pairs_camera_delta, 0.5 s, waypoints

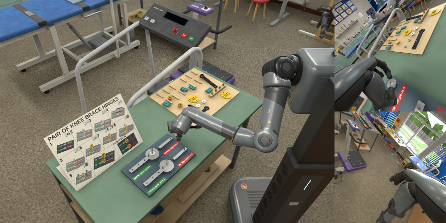R 819 -429 1401, 0 72 69, 34 -66 68, 96, tips 17 -13 122, 29 106 123, 6 107 125, -18 107 121. L 48 123 1378, -1 71 71, 29 68 -68, 11, tips 17 -27 108, 25 -64 110, 6 -45 64, -14 -42 57. Base. Camera 1142, 0 -72 -70

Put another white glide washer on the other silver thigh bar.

R: position x=+0 y=+0 z=+0 | L: position x=-55 y=+107 z=-99 rotation rx=-0.4 ry=-3.7 rz=-3.7 grip=-11 thumb thumb_x=+0 thumb_y=-3 thumb_z=-2 index index_x=-1 index_y=+7 index_z=-3 middle middle_x=+0 middle_y=+0 middle_z=+0 ring ring_x=+0 ring_y=+0 ring_z=+0
